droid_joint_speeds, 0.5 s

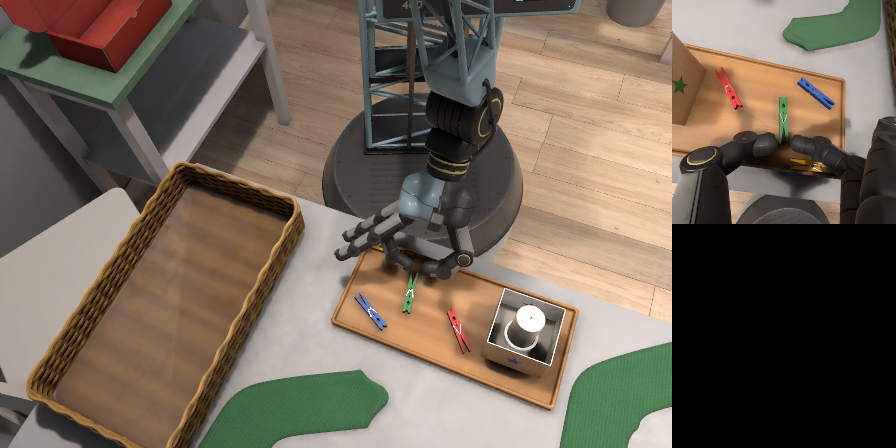R joints 15 39 17 140 -143 37 -118, 605 -60 37, 52 -23 -83, -27 -96 10, 14, tips 0 -20 158, 30 121 160, 0 18 160, -30 123 159. Torso joints 513. Camera 1000 -106 889, -49 -9 -87, -3 100 -9

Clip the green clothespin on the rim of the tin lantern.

[0.03, 0.01, 0.02, 0.02, -0.05, 0.03, 0.04, 0.90, 0.000, 0.000, 0.000, 0.000, 0.000, 0.000, 0.000, 0.000, 0.000, 0.000, 0.000, 0.000, 0.000]
